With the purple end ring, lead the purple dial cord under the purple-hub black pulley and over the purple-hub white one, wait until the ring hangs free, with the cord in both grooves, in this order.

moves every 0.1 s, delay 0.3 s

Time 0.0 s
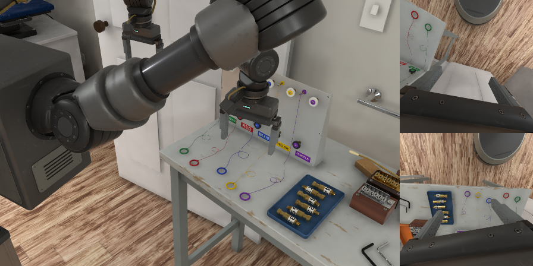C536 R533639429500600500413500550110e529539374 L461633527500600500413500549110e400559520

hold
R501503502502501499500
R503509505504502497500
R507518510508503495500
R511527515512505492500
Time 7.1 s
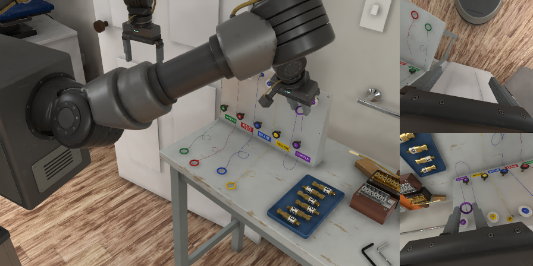C536 R573636465537585537429500571028e537550384 L461633527500600500413500549110e400559520

R501493501
R501493501
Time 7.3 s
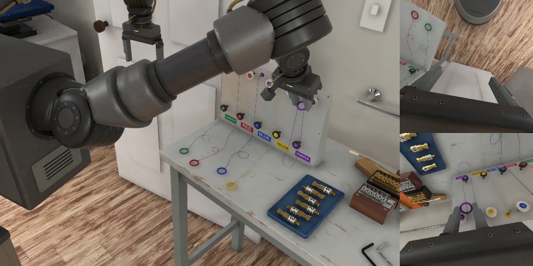C536 R574633466536586536429500571028e536548386 L461633527500600500413500549110e400559520

R500494501
R500493501
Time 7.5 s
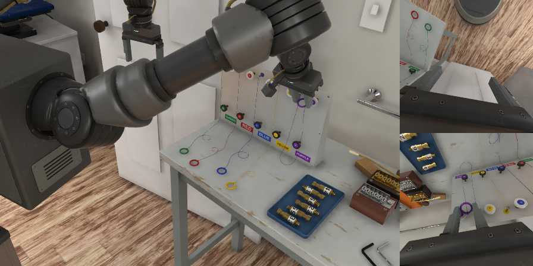C536 R574631467535587535429500571028e536547386 L461633527500600500413500549110e400559520

R500494501
R500494501
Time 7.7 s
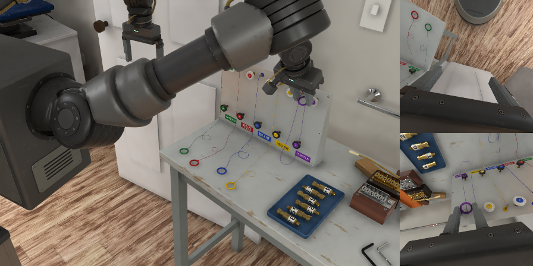C536 R574630467535587536429500571028e536546386 L461633527500600500413500549110e400559520

R500494501
R501493501
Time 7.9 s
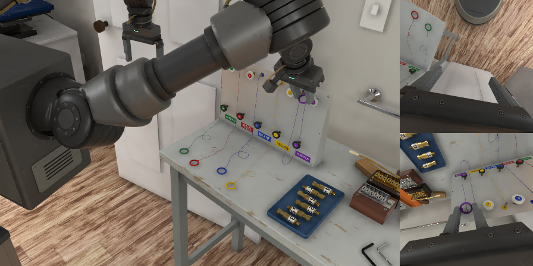C536 R574629467535587536429500571028e535546386 L461633527500600500413500549110e400559520

R501493501
R501493501
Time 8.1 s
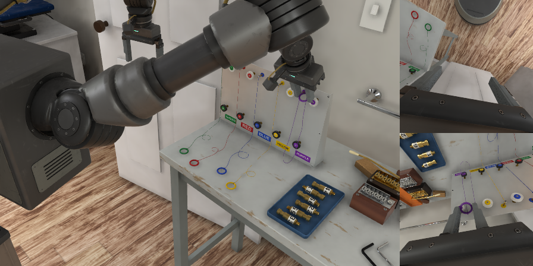C536 R574628467535586536429500571028e535545386 L461633527500600500413500549110e400559520

R501492501
R501490501
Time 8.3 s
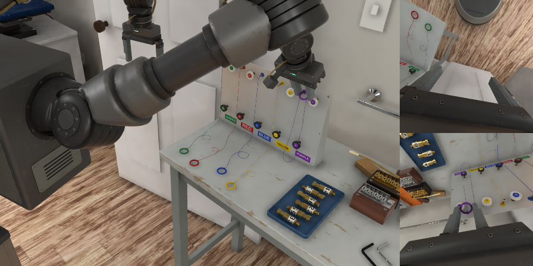C536 R574626467535587535429500571028e535544386 L461633527500600500413500549110e400559520

R500488501
R500486501
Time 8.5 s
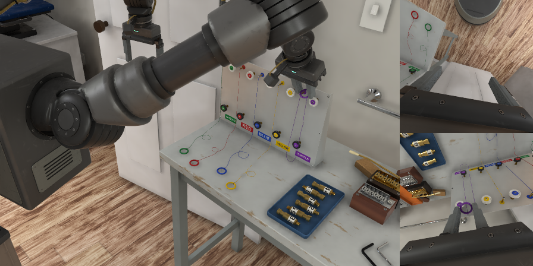C536 R574625468535587535429500571028e534544387 L461633527500600500413500549110e400559520

R500485500
R500485500
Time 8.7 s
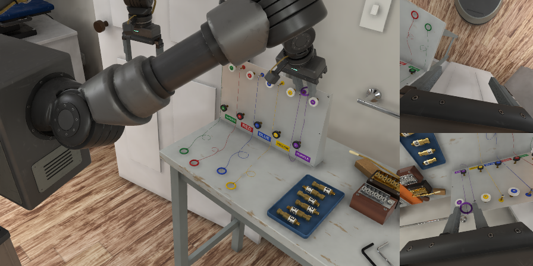C536 R575623468535587536429500571028e534543386 L461633527500600500413500549110e400559520

R500485500
R500485500
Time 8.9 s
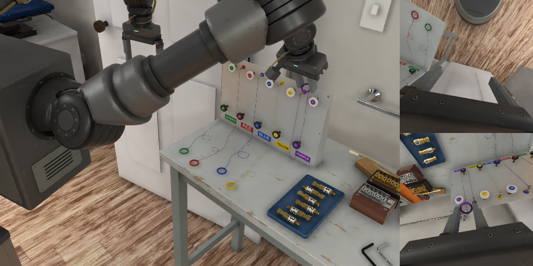C536 R575620468535586536429500570028e533542386 L461633527500600500413500549110e400559520

R500486500
R500488500
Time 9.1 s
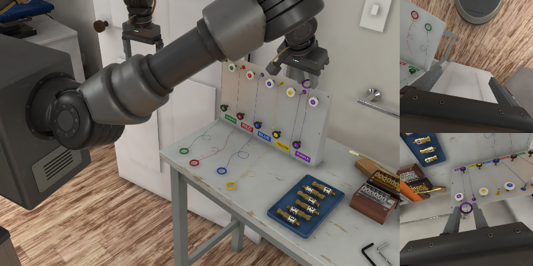C536 R575618468535587536429500571028e532541386 L461633527500600500413500549110e400559520

R500492500
hold
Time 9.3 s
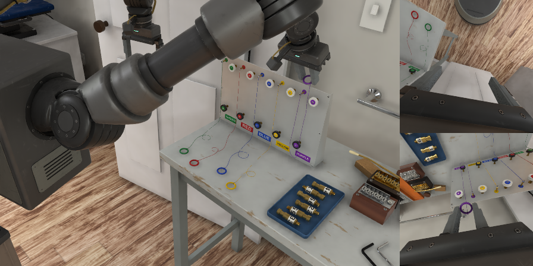C536 R575615468535586536429500571028e531539386 L461633527500600500413500549110e400559520

hold
hold
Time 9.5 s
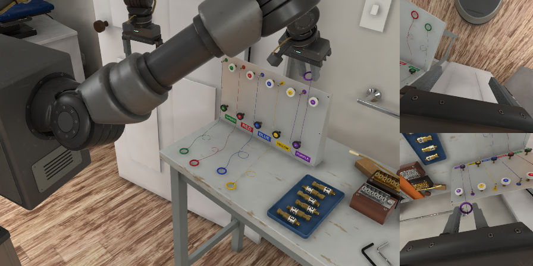C536 R575612468535587536429500571028e530538386 L461633527500600500413500549110e400559520

R500495501
R500489501
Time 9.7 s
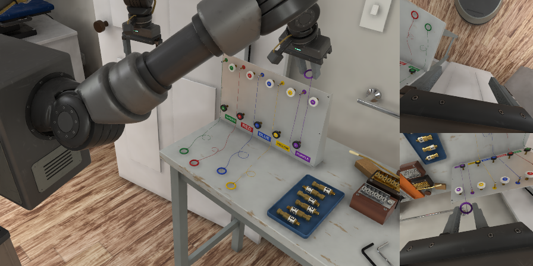C536 R575611468535587535429500571028e530538386 L461633527500600500413500549110e400559520

R500481501
R500477501
R500475501
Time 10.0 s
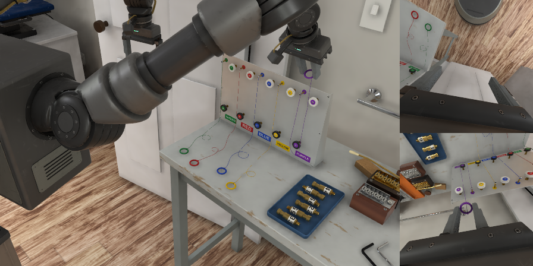C536 R575611468535587535429500571028e530538386 L461633527500600500413500549110e400559520

R500477500e497496501
R499482499e499499499
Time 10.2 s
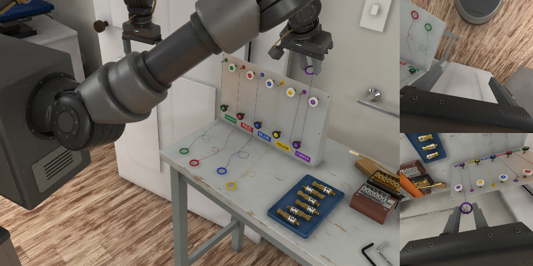C536 R575608468535587536429500570028e529537386 L461633527500600500413500549110e400559520

R498488497
R501493495
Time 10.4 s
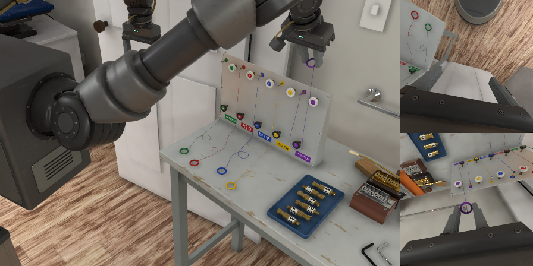C536 R575603468535587536429500571028e527534386 L461633527500600500413500549110e400559520

R504496493
R508499491
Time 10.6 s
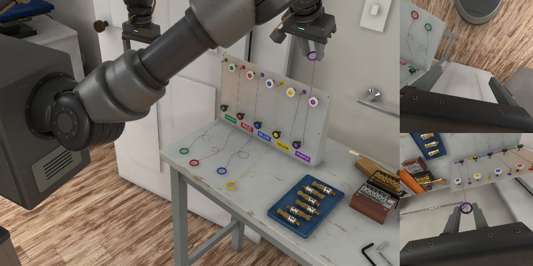C536 R575599468535587536429500571028e527534386 L461633527500600500413500549110e400559520

R510501490
R507501493
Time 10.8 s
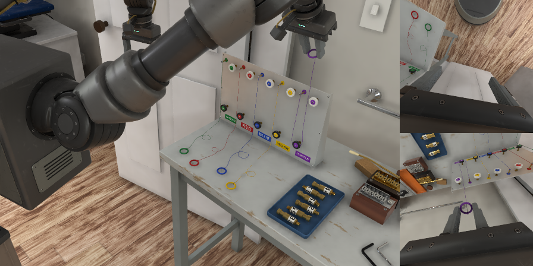C536 R575597468535587536429500571028e526534385 L461633527500600500413500549110e400560520

hold
hold
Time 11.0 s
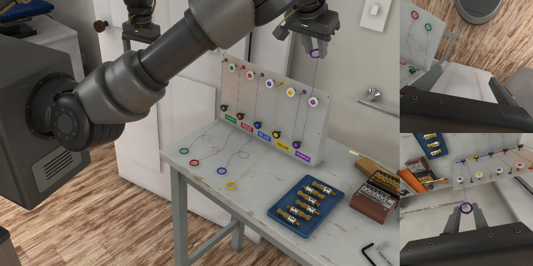C536 R576597466535586536429500571028e527534384 L461633527500600500413500549110e400559520

hold
hold
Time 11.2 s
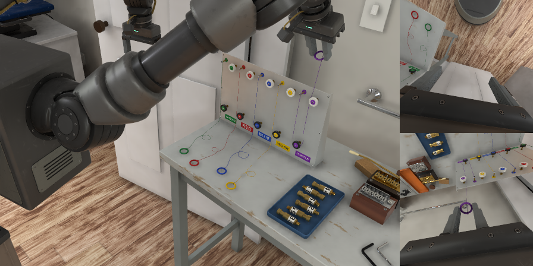C536 R578597464535587536429500570028e527535383 L461633527500600500413500549110e400559520

hold
hold
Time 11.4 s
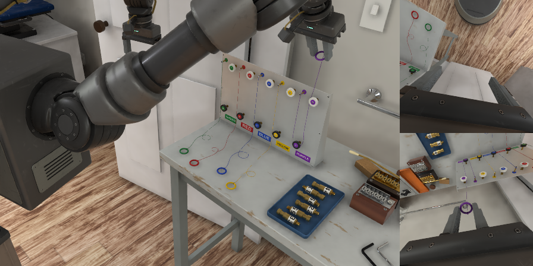C536 R578597464535587536429500571028e527535383 L461633527500600500413500549110e400559520

R503501498501500499500
R507502495502500498500
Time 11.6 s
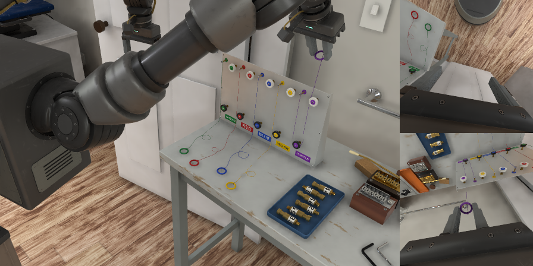C536 R578597464535587535429500571028e527535383 L461633527500600500413500549110e400559520

R514504488503500497500
R520507481503500497500
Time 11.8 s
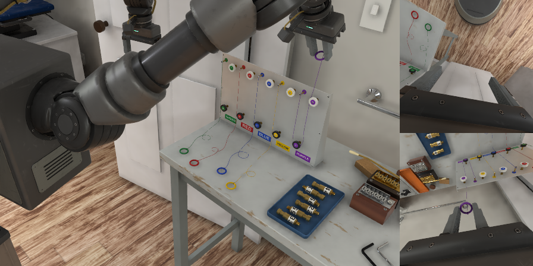C536 R578597464535587536429500571028e527535383 L461633527500600500413500549110e400559520

R526514475504500496500
R529521471505500495500
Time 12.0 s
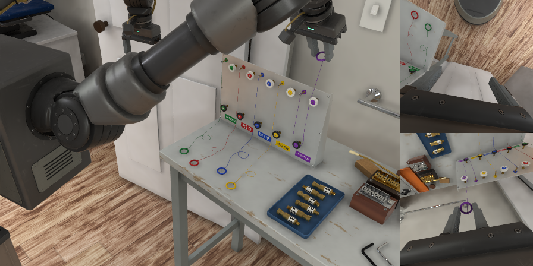C536 R580597463536586536429500571028e528536381 L461633527500600500413500549110e400559520

R528529469505501494500
R525534469506501494500
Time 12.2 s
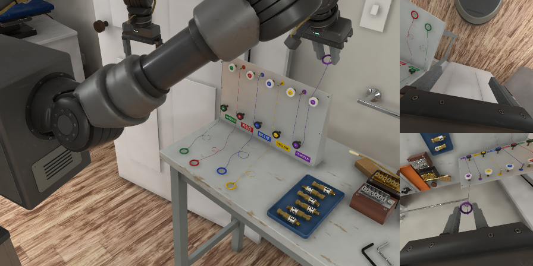C536 R583599460538584538429500571028e529538377 L461633527500600500413500549110e400559520

R520540473506500494500
R515545477506500494500
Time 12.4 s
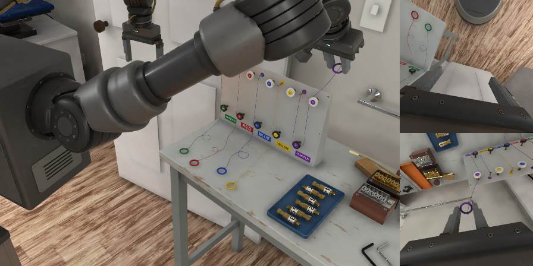C536 R589603454541582541429500570028e532544371 L461633527500600500413500549110e400559520

R510549484506500494500
R506551490505501494500e507564474
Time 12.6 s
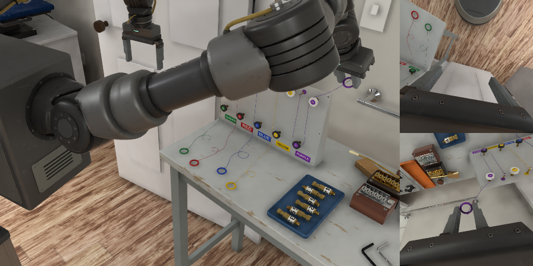C536 R594609448544578544430500571028e535552363 L461633527500600500413500549110e400559520

R500552499505500494500e503551482
R494552506506500494500e500530489
